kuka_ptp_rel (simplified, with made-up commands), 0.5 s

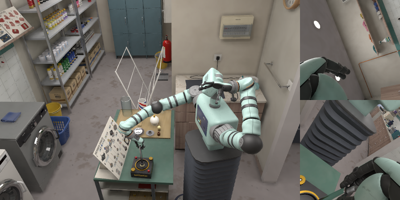R joints 74 18 -59 41 152 -131 -67, 485 -64 1111, 0 0 -100, -89 46 0, 11, tips 12 26 105, 21 50 106, 5 49 105. L joints 160 93 -54 126 138 -132 52, 156 259 1711, 81 54 -21, -58 69 -44, 81, tips 13 10 103, 18 -89 104, 3 -90 105. Torso joints 446. Base. Camera 548 1127 2340, -11 -81 -57, -98 17 -6

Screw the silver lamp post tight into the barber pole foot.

R: PTP_REL {A1 -9.29, A2 13.08, A3 3.98, A4 24.90, A5 -17.67, A6 32.80, A7 21.83}
R: GRIP(0.0)
R: SET_thumb({thumb_x 1.8, thumb_y 20.9, thumb_z -7.0})
R: SET_index({index_x -2.6, index_y -9.5, index_z -3.3})
R: SET_middle({middle_x -0.9, middle_y -5.0, middle_z -3.3})
L: PTP_REL {A1 0.05, A2 0.01, A3 0.00, A4 -0.01, A5 0.05, A6 -0.04, A7 0.02}
